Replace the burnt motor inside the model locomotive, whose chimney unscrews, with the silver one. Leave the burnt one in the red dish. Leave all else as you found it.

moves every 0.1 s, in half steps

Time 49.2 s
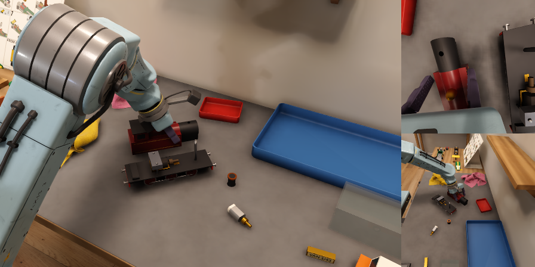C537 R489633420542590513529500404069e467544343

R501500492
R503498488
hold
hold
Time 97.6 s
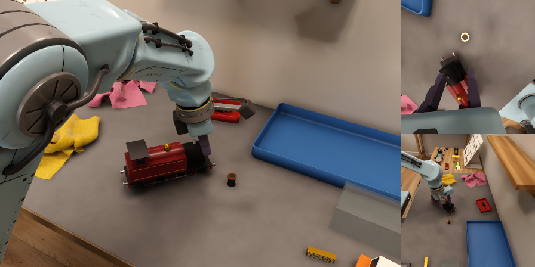C537 R509614387518598506509504401037e464532315

R568522492496532533489
R556544494496528526500
R543562494494520519500
R525560497496512511500
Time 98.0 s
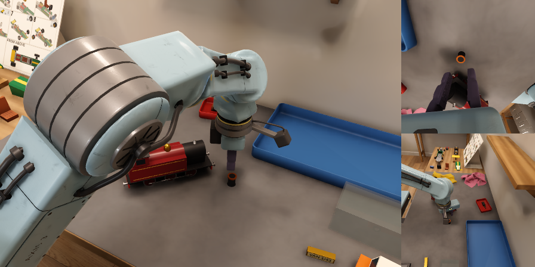C537 R520624386500600500490500400031e480542319

R509546499
R500522500
hold
hold
hold
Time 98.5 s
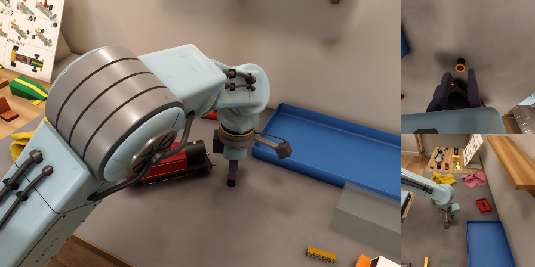C537 R520629386500600500489500401031e483545320

hold
R500522500e514510497
R499542502500500500495
R502542507
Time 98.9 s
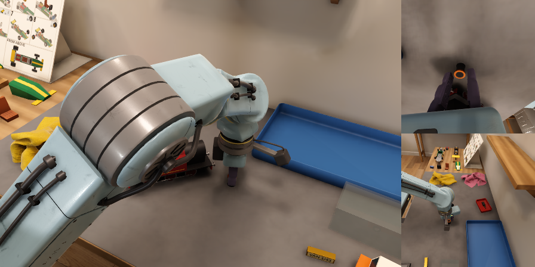C537 R520634386500600500489500401026e485547320

R501524509
R500512504
hold
hold
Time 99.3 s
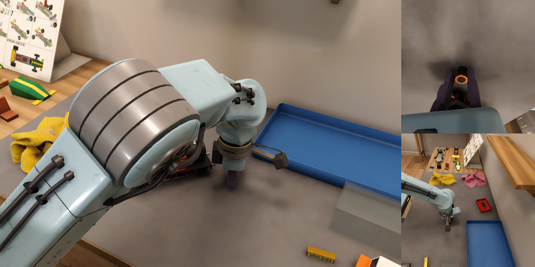C537 R520637387500600500489500401026e487549322

R502500501500500500474
hold
R500500500
hold
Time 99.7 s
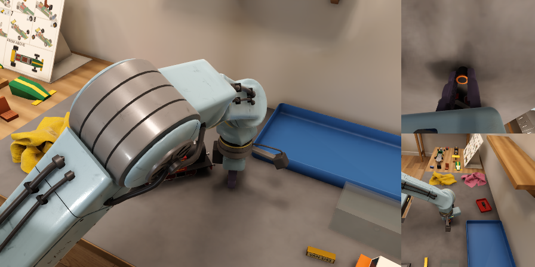C537 R520637387500600500489500401019e487549322

hold
hold
R500476500
R497448501
R490424504500498500500
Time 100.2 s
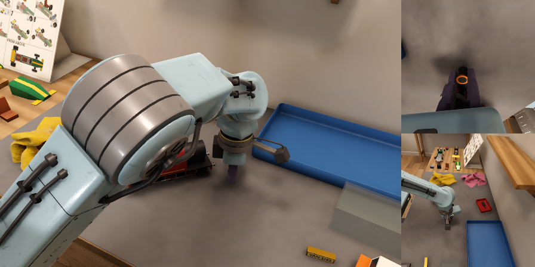C537 R520631387500600500489500401018e485547321

R479414509500496500500
R455422521500492500500
R433438534500488500500
R423460536500486500500
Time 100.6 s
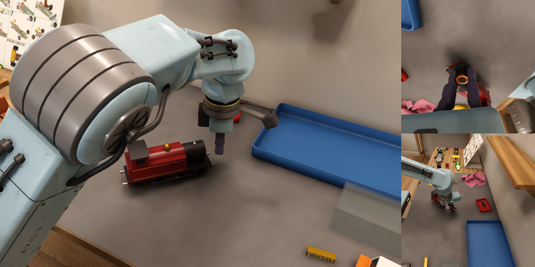C537 R511615391500600500495500400018e476540321

R424474534500486500500
R444494527500490500500
R468508515
R486508507499498502500
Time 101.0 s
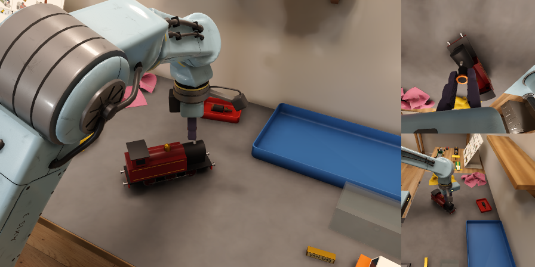C537 R499612397501600500503500400018e470537324

hold
hold
hold
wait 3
R506504500
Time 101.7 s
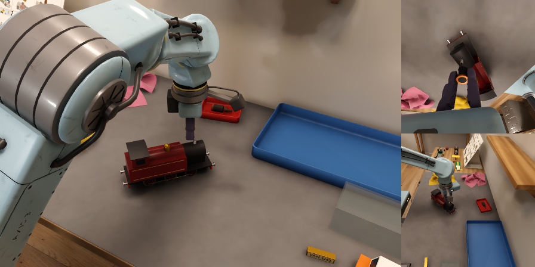C537 R498613397500600500503500400018e471538324

R514506501
R513508501
R506506500
R503504499
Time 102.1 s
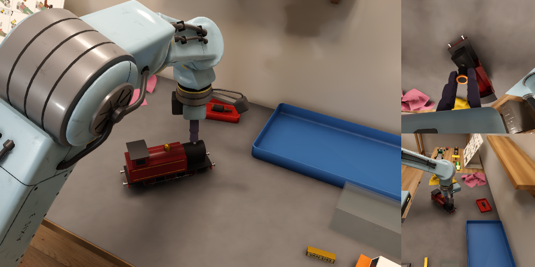C537 R500614397500600500503500400018e472539324

hold
hold
hold
R502500501
hold
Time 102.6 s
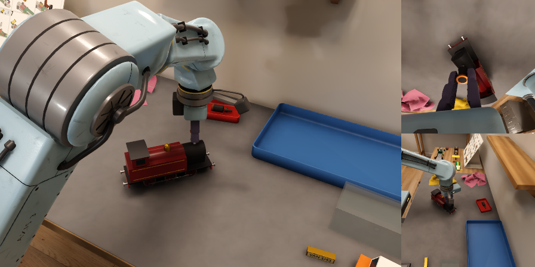C537 R500614397500600500503500400018e472539324

R501502503
R499504502
R500506500
R500506500
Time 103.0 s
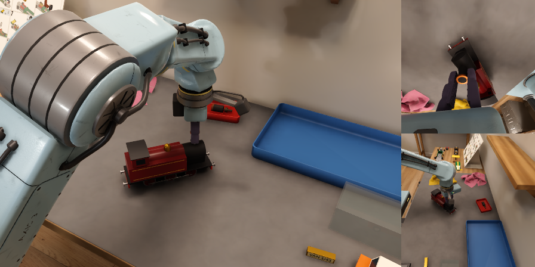C537 R501615398500600500503500400018e473539325

R500506500
R500506500
R500506500
R500500500
hold
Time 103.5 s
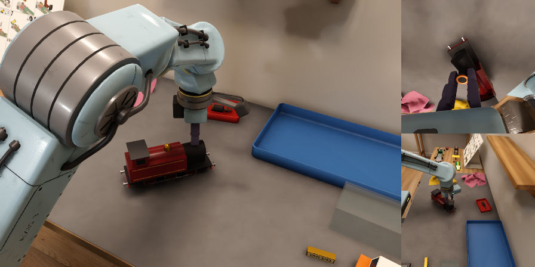C537 R501616398500600500503500400018e473539325

hold
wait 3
R500500500500504500500
R498500499502528501500
R496500500503556499500
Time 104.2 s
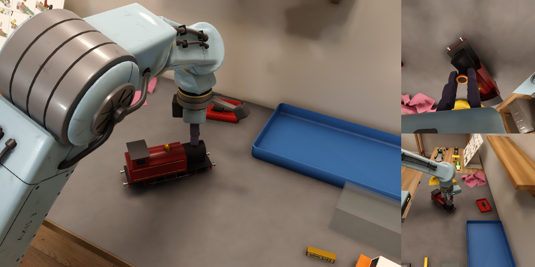C537 R500616398500600500488500401018e472539325

R493500502501580498500
R492500503500596500500
R494500504500600500500
R493500506501600498500
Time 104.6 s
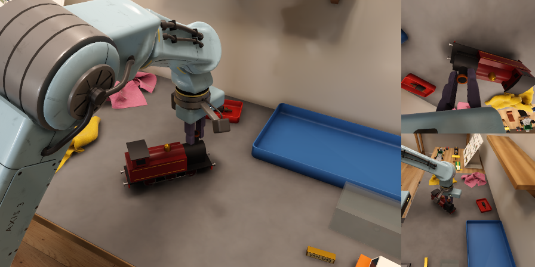C537 R499616398500600500426500433018e467537328

R495500507501604498500
R497500507501606498500
R499500508500606500500
R499500508500608500500e487500516
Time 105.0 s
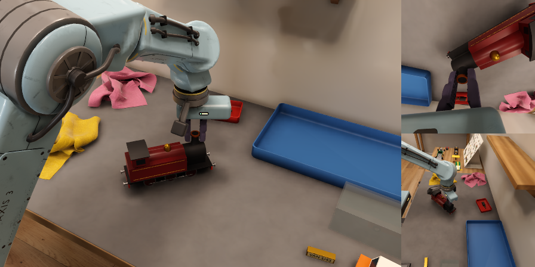C537 R498616400500600500400500507018e463536332

R502500507501606498500
R503500508501606498500
R503500508500608500500
R506500507500608500500
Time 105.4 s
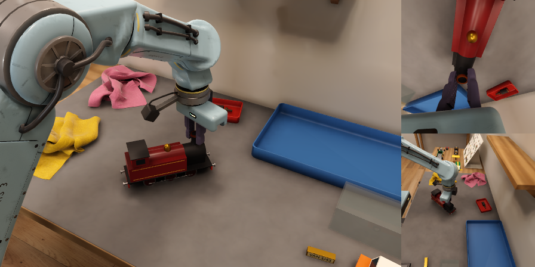C537 R499616402500600500437500578018e459536336

R507500505500606500500
R507500503500606500500
R508500501500606500500
R507500498500608500500
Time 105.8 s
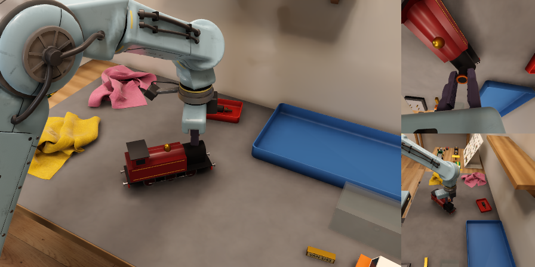C537 R501616402500600500513500599018e456536340

R507500498500606500500
R506500496500610500500e489500511
R507500494500610500500
R506500491500612500500
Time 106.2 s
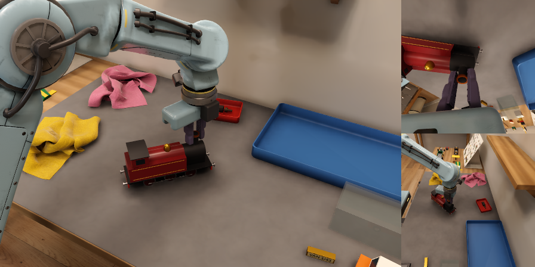C537 R502616401500600500576500565018e453536343

R503500493500614500500
R501500492500610500500
R501500492500606500500
R499500491501594498500
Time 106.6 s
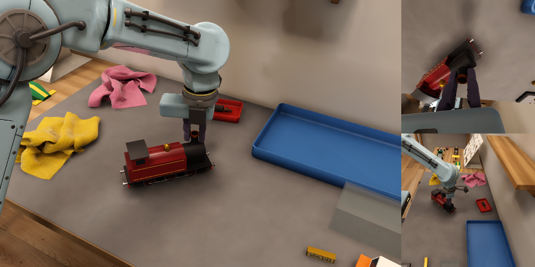C537 R503617400500600500598500479018e449536346

R500500494501576498510
R500500496500544500509
R501500498500514500500
R500500500
